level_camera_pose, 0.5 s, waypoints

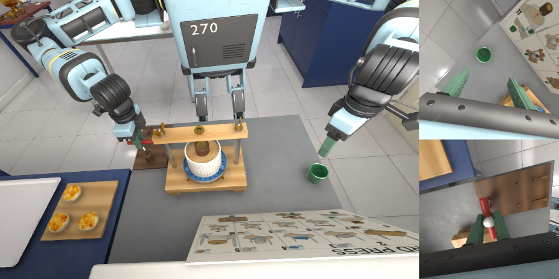R -273 486 399, -1 100 0, -2 0 100, 21. L 290 407 300, 0 100 0, -81 0 -58, 78. Base. Camera 1340, -6 77 63, 100 8 0
R432622350499600500498500600021 L573602325500600500419500442078 B500500500

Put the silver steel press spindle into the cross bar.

R442598349499600500474499597000
